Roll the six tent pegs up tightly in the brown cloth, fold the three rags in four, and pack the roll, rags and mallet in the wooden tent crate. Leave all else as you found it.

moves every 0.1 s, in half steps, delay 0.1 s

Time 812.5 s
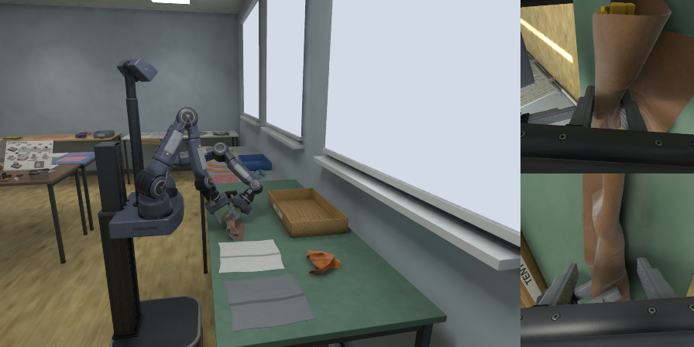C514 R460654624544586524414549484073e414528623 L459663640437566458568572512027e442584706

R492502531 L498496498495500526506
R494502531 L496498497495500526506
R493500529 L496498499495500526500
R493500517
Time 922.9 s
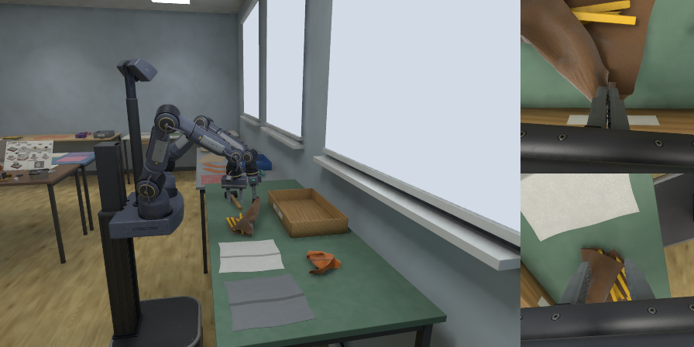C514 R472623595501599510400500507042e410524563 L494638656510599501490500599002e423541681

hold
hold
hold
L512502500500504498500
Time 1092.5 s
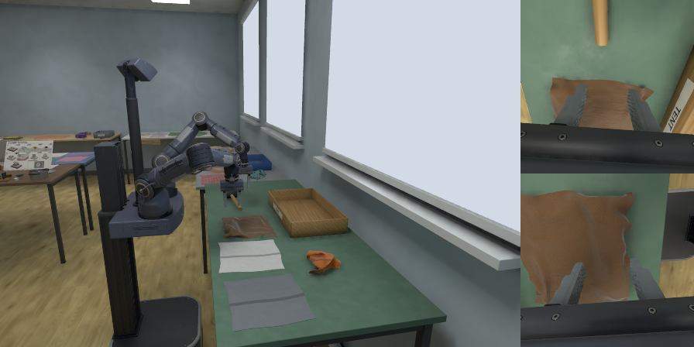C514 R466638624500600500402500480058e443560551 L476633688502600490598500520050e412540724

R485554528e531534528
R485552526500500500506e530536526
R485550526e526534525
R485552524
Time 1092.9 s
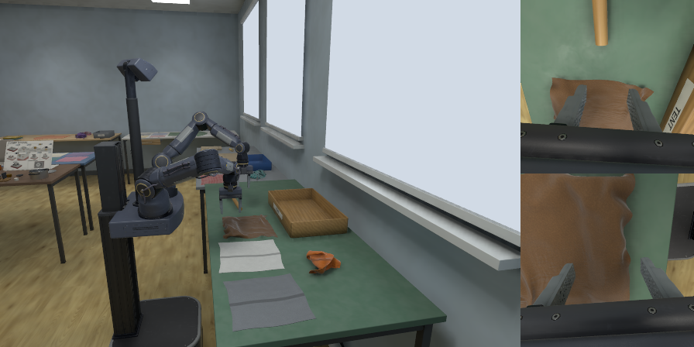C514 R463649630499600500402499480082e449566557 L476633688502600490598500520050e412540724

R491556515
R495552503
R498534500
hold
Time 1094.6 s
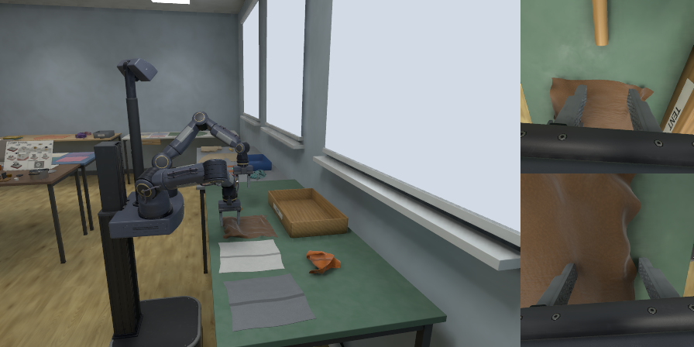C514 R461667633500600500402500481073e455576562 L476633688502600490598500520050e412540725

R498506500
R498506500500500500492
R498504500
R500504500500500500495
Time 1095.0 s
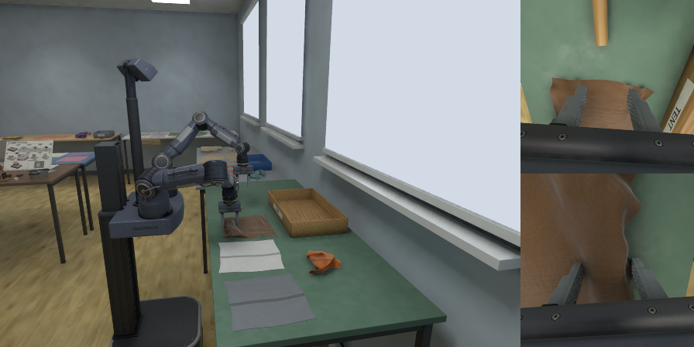C514 R461668633500600500402500481060e455577562 L476633688502600490598500520050e412540724

hold
R498502500
R498502500500500500495
hold
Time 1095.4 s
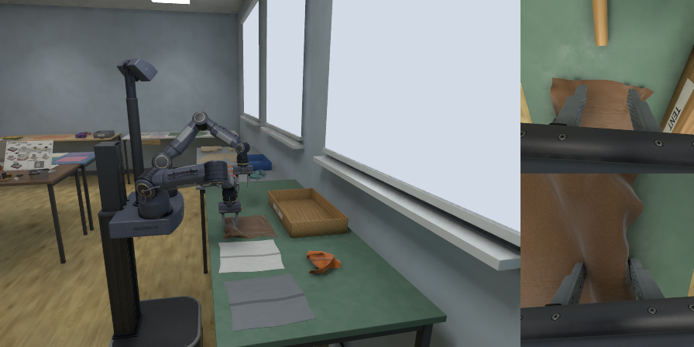C514 R461669633500600500402500481050e455577562 L476633688502600490598500520050e412540724

R498500500
hold
R498500500500500498495
hold
R498500500
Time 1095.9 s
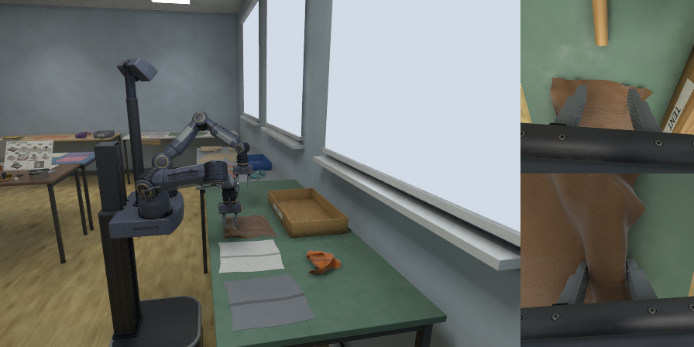C514 R461669633500600500402500481045e456578562 L476633688502600490598500520050e412540724

hold
hold
R498500500
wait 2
R498500500
R498502500500500500495
hold
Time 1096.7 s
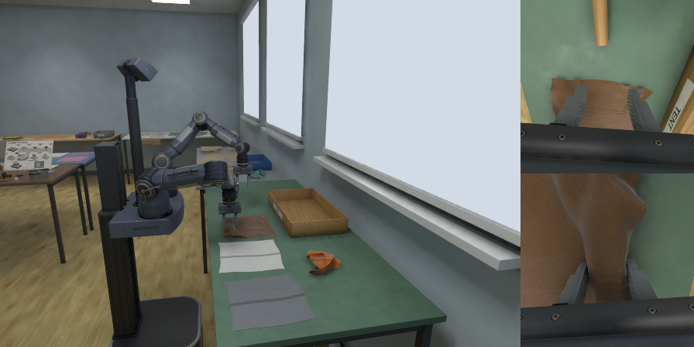C514 R461670633500600500402501481045e456578562 L476633688502600490598500520050e412540724

hold
hold
R498500500500500500494
hold
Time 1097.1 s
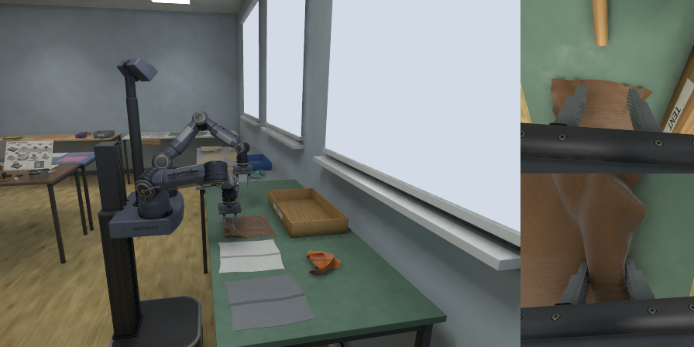C514 R461670633500600500402501481040e456578562 L476633688502600490598500520050e412540724

hold
R498502500500500500491
hold
hold
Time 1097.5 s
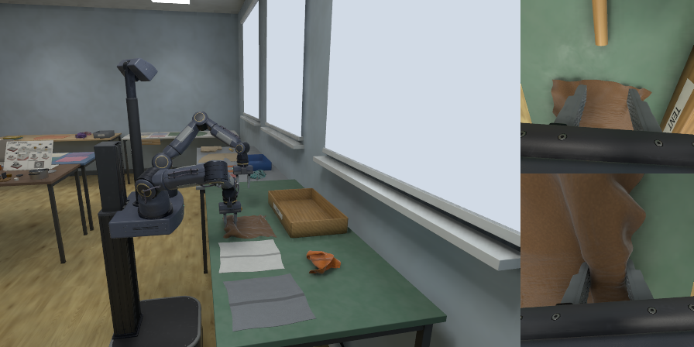C514 R462669633501600500402501481037e456577562 L476633688502600490598500520050e412540724

hold
hold
R496506497500500502491
hold
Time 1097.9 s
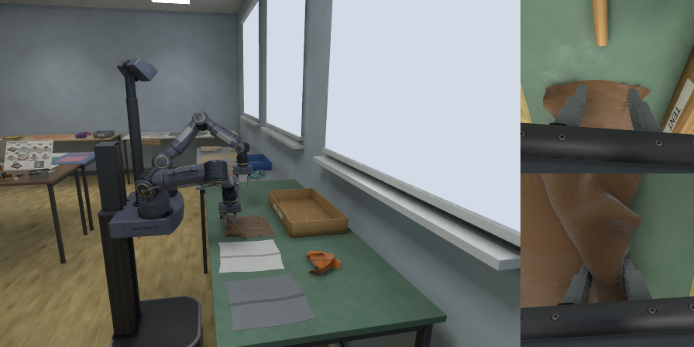C514 R462669633501600500402501481037e455577562 L476633688502600490598500520050e412540724

hold
hold
hold
hold
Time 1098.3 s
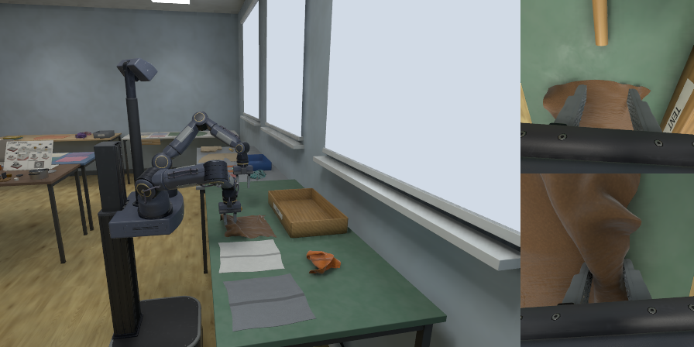C514 R462669633501600501402501481037e455577562 L476633688502600490598500520050e412540724

hold
L486510499490500498503
L471520501478500496505
L465524502470500495500
L465524502471500493507
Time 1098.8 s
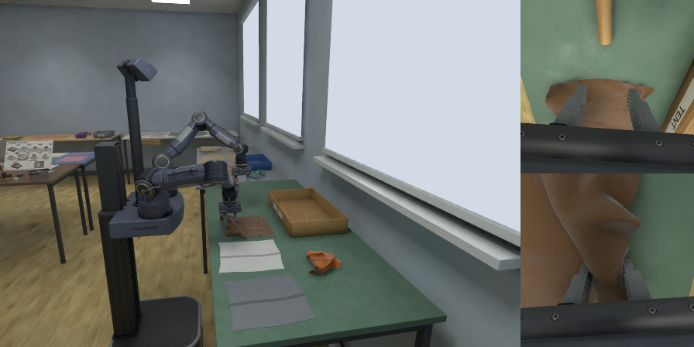C514 R462669633501600501402501481037e455577562 L474636688503598483598501520050e410540728

L467524502473500493500
L467522500472500495503
L467522500470500495500
L465522500470500495500
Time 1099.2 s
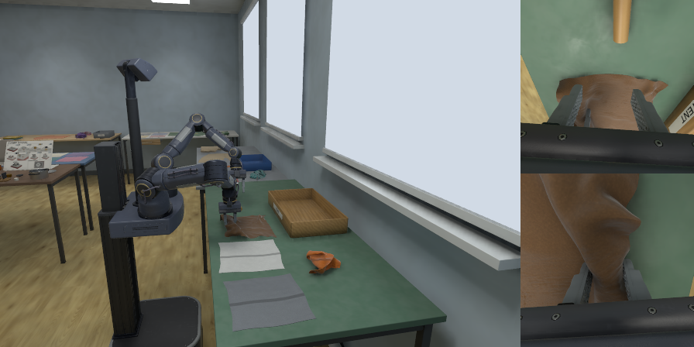C514 R462669633501600500402501481037e455577562 L467641688507593463598500520060e403544739

L465520502472500495500
L467520502472500495505
L467522500473500493500
L467522500473500493500
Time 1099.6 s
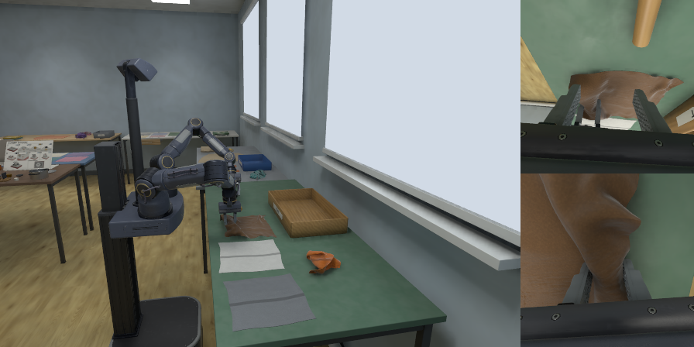C514 R462669633501600500402501481037e455577562 L460646689511582444598501520065e397552751

L465520502470500495500
L467520502470500495505
L465520502472500495500
L467518502474500495500
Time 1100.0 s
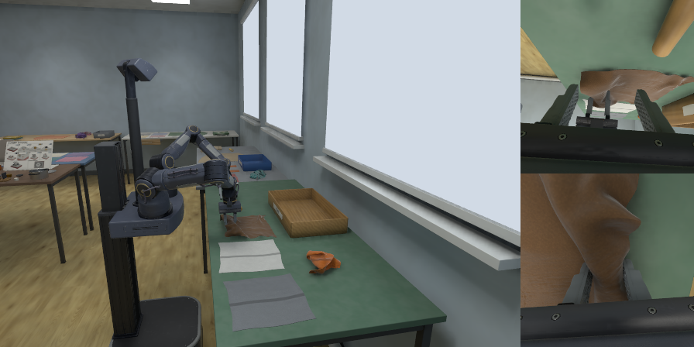C514 R462669633501600500402501481037e455577562 L453651689514568428598500520070e388566763

L480510500485500495500
hold
hold
hold
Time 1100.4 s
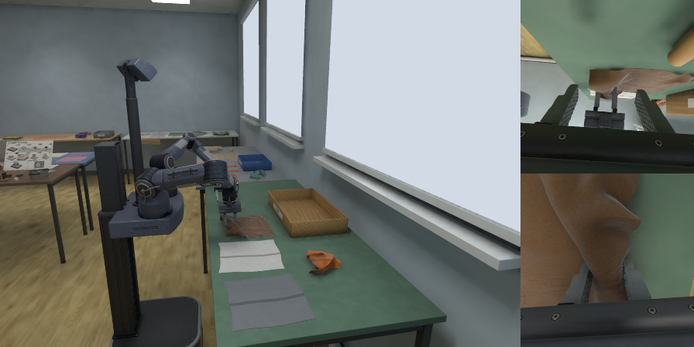C514 R462669633501600500402501480037e455577562 L449653690516558420598500520070e382576768

hold
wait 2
L500500498
hold
hold
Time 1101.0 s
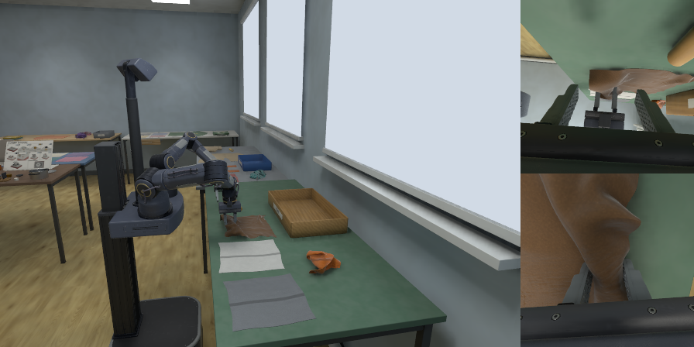C514 R462669633501600500402501480037e455577562 L449653690516559421598500520070e382575768

L498498498
hold
R498498498500500500500
hold
hold
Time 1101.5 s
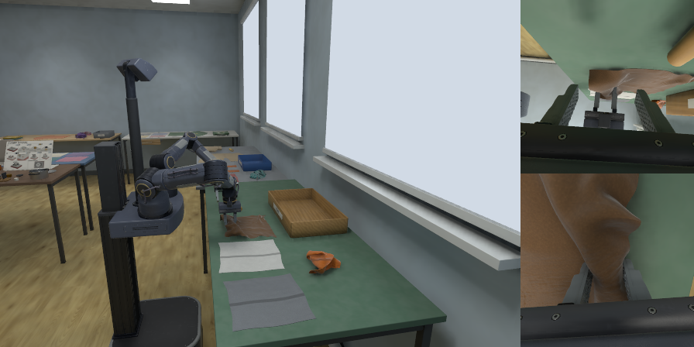C514 R462668633501600500402501480036e455577562 L449653689516559421598500520070e382575768

R496506497
hold
R496506497500500502510
R496506497500500502507
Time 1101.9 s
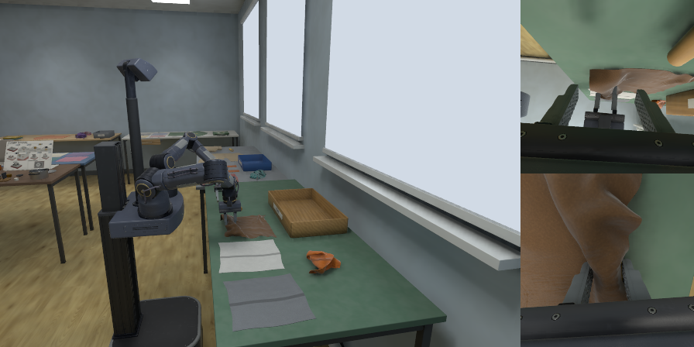C514 R462668633502600501402502480036e455576562 L449653689516559421598500520070e382575768

hold
hold
hold
R498498500
